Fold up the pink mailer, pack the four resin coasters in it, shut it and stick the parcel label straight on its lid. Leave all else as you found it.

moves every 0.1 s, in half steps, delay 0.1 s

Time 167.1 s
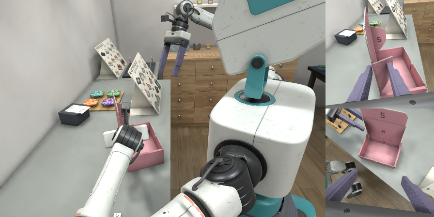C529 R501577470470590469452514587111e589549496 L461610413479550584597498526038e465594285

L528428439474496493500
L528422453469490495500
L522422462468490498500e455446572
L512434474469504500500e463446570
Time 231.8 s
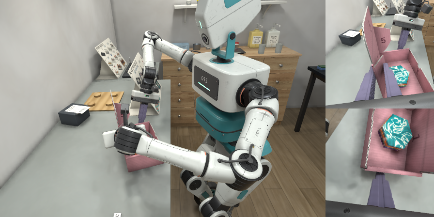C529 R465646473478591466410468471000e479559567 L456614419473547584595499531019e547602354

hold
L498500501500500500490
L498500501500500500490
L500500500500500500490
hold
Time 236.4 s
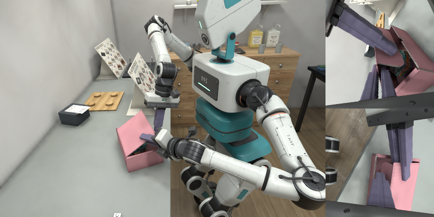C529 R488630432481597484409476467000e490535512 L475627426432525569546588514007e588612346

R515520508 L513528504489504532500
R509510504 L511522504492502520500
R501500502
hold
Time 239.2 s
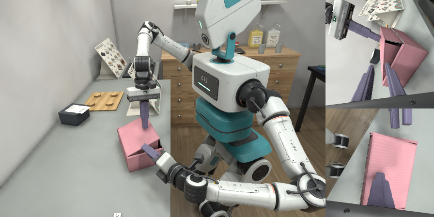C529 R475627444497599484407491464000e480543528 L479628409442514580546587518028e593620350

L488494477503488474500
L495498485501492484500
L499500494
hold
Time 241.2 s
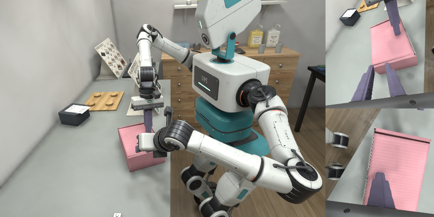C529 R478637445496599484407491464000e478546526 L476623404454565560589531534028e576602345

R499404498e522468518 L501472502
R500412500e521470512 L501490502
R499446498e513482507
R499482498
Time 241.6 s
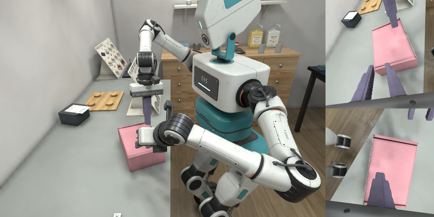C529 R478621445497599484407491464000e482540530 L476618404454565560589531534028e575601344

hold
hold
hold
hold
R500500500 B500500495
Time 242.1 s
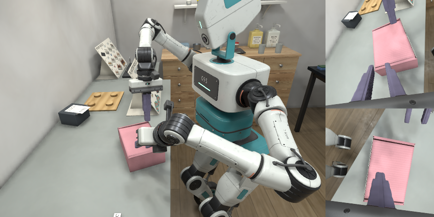C529 R478618445497599484407491464000e482539530 L476618404454565560589531534028e575601344

B500500482
L498500501 B500500464
R499500503 L497500504 B500500449
B500500440
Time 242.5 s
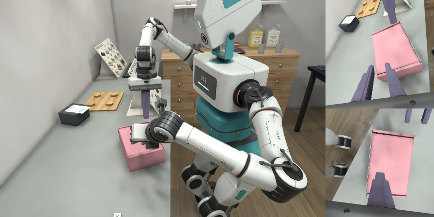C529 R476618452496599485405491471000e485539535 L470618411458565564591531528028e567601345

R499500503 L499500503500502500500 B500500440
L500500500 B500500448
B500500463
R501500497 L501500497500498500500 B500500481
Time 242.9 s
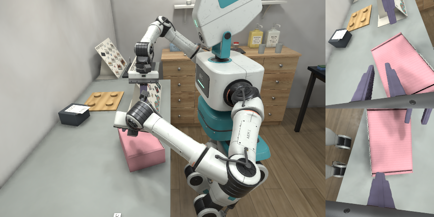C529 R472618470493599485401491487000e496539550 L460618431471565570594531511028e543602349

L500500496
R501500497 L500500496
hold
hold
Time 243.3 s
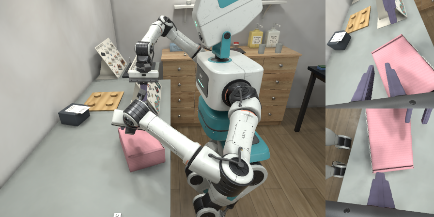C529 R472618471493599486401491489000e498539552 L459618432471565570595531510028e539601349

L482498518508492489512
L465494533518484478500
L458494541521480474500
L460494540521480474500
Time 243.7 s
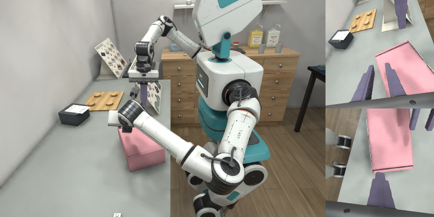C529 R472618471493599486401491489000e498539552 L454618437473562574596520519028e535603352

L461492539521480476500
L459492538521480476500
L459492538521480476500
L460492540521482476500
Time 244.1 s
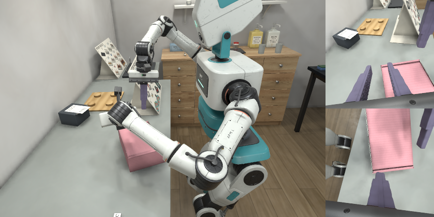C529 R472618471493599486401491489000e498539552 L445616445473555579594497535040e526605357

L460492540521482476500
L459494538521480474500
L459494538519480475500
L460492540520480477500
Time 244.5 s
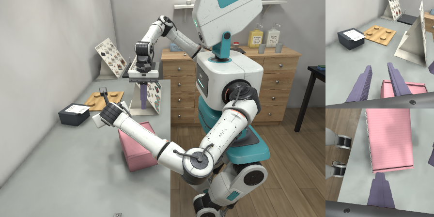C529 R472618471493599486401491489000e498539552 L437615454472548583585472545040e519607363

L460492540521480476500
L459494538521480476500
L459492538521480476500
L459492538521480476500
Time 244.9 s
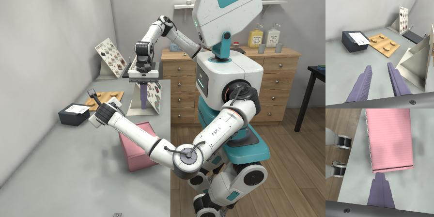C529 R472618471493599486401491489000e498539552 L428613463467540586571450550040e513608370

L459492538519480475500
L459494538519480475500
L459494538521480476500
L461492538521480476500
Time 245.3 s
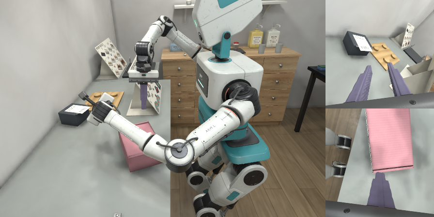C529 R472618471493599486401491489000e498539552 L419612472462534586551430550040e508609377

L461492539521480476500
L460492540521480476500
L459494538521480474500
L459494538519480475500
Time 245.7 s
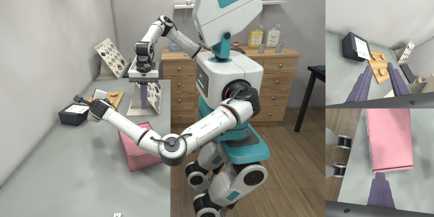C529 R472618471493599486401491489000e498539552 L410610480455527585530415543040e503609384

L461498538520480477500
L464502536521480476500
L467516532521480474500
L470526529521480474500
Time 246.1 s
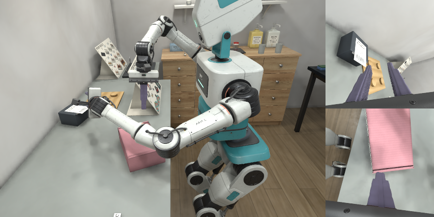C529 R472618471493599486401491489000e498539552 L402610488448524582507405532040e499608392

L476546523521480476500
L482562518520482477500
L486574516521482474500
L489572514520482477500
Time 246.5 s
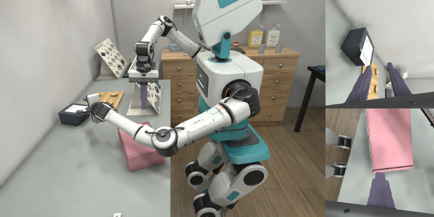C529 R472618471493599486401491489000e498539552 L397621493441522578485402516040e498611398

L495546507511488486500
L498516501
hold
L500500500500500500500
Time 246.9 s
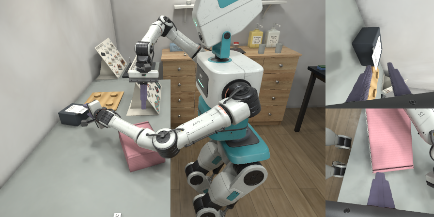C529 R472618471493599486401491489000e498539552 L396629495438522575475403507040e499614400

L497502504
L489512514
L481524525
L479524529
L480518528
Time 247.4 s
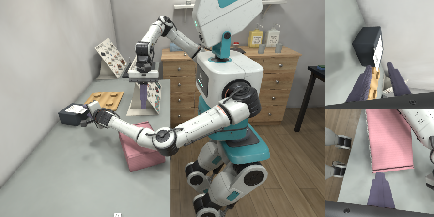C529 R472618471493599486401491489000e498539552 L393631498438522575475403507040e498616406

L480508523500500500500
L480508523
L480508523498498501500
L482506522498496501460
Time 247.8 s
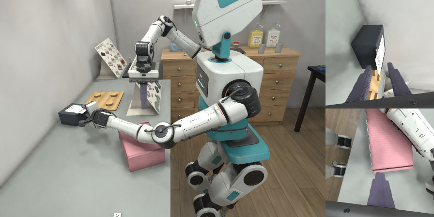C529 R472618471493599486401491489000e498539552 L389634503438522576475403507040e497617417

L488502513500498500500
L496500504502502499500
hold
hold
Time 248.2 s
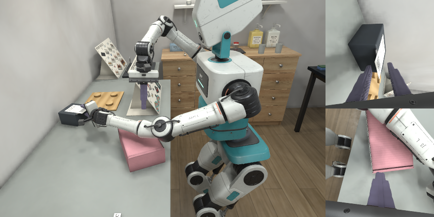C529 R472618471493599486401491489000e498539552 L387635506438522575475403507040e497616424

hold
hold
hold
hold
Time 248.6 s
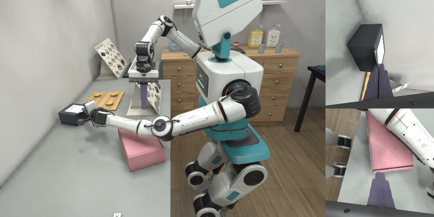C529 R472618471493599486401491489000e498539552 L386635506438521575475403507000e496615424

L513498494
L524490490
L528476488498500501500
L528462493
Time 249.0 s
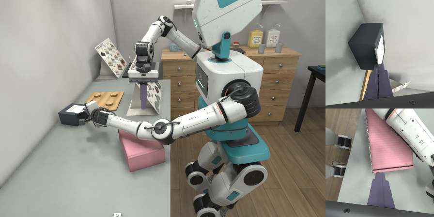C529 R472618471493599486401491489000e498539552 L389634505438522575475403507000e497617418

L521448496501502502500
L510436497502500504500
L504430500502500504500
L504434498
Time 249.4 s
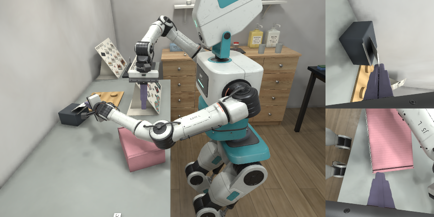C529 R472618471493599486401491489000e498539552 L393623504438520575477403507000e495610408

L504458500501502502500
hold
L500500500
hold
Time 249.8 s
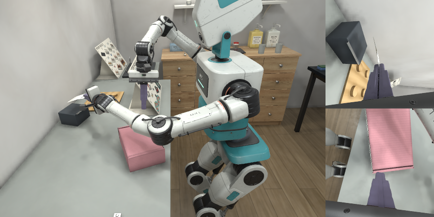C529 R472618471493599486401491489000e498539552 L394614504438519576479403507000e494605406

L504500496
L532502471500510500500
L560502441500522500500
L574502425503528501500
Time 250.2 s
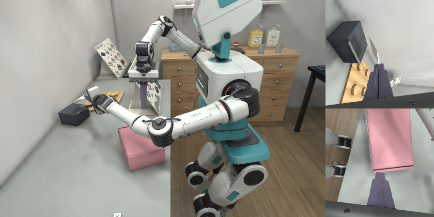C529 R472618472493599485401491489000e498539552 L397614502440519578479403507000e496606402

L580500427504530503500
L581502429501530502500
L580502427501528502500
L580502427503528501500
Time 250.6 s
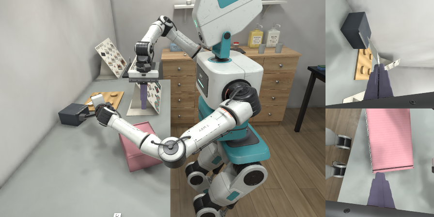C529 R472618471493599485401491489000e498539552 L413615486456518588481402511000e505615386

L580502427503530501500
L580502427501530502500
L580504427501530502500
L580506427503530501500
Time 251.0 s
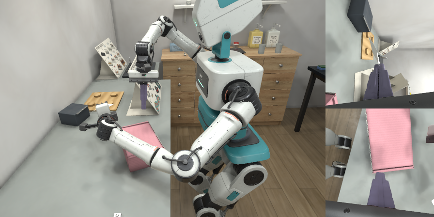C529 R472618471493599485401491489000e498539552 L430615470475517595484402513000e514619375

L580506427503530501500
L580506427501530502500
L580506427501530502500
L579506425501530502500
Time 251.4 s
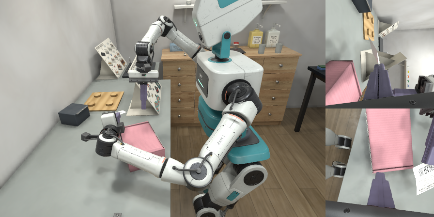C529 R472618471493599485401491489000e498539552 L447616454495516599489402515000e522619367

R496498497500498500500 L579506425501530502500
R478490478502486495500 L580508427502530499500
R457482459502474490500 L574506429502526499500
R446478451504470489500 L547504454500518500500
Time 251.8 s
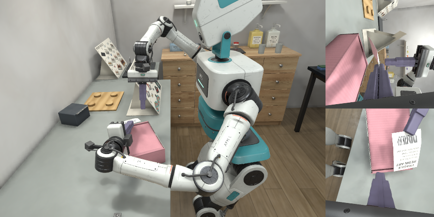C529 R470617470495599486401493485000e496541550 L464618438515515598493402516000e527618362

R450478453502472490500 L517502485500508500500
R468488471499482494500
R488496490499494498500
hold
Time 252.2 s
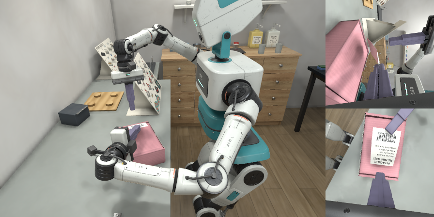C529 R461613460505599487406501466000e491548537 L470619432522515596494402516000e529618360

L502500499
hold
hold
L500514500495500498500
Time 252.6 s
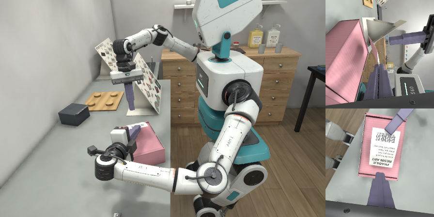C529 R461613460505599487406500466000e491548536 L470619432523515596494402516000e529618360

L502528499489500496500
L502532499489500496500
R501506497 L504532498492498497500
R506532486 L503534496495498498500
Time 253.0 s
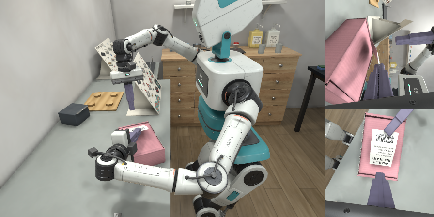C529 R461613460505599487406500466000e491548536 L470623432523520595492403522000e529617360

R512560474 L503534492
R513572467 L503532492
R513570467e491522473 L504530494
R513566471 L503518496
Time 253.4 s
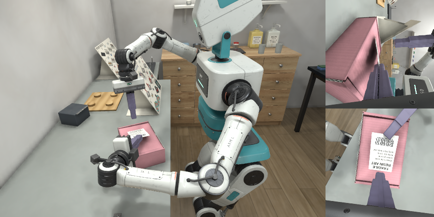C529 R462624456505599487406500466000e489552533 L471630431522522595491403524000e531619360

R507558479
R504544489
R501530497
R502516499
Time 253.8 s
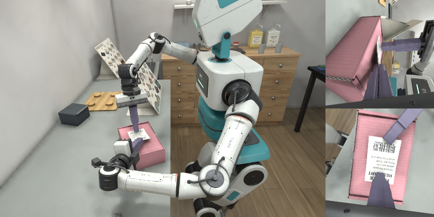C529 R464636451505599487406500466000e487556529 L471633430522522595491403524000e531620360

L499500498
hold
hold
hold
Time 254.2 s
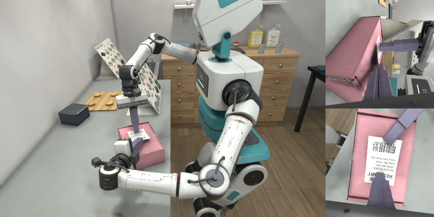C529 R464637451504599486406500466000e487557529 L471633430522522595491403524000e531620360

L499500498499500498510
hold
L499500498502500499500
hold
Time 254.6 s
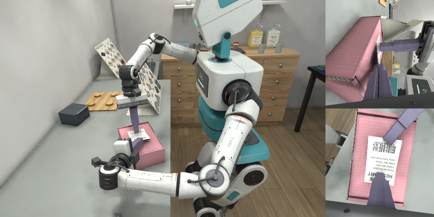C529 R464637451504599487406500466000e487557529 L471633430522523595491404525000e531619360

hold
hold
L497496486
L491490464
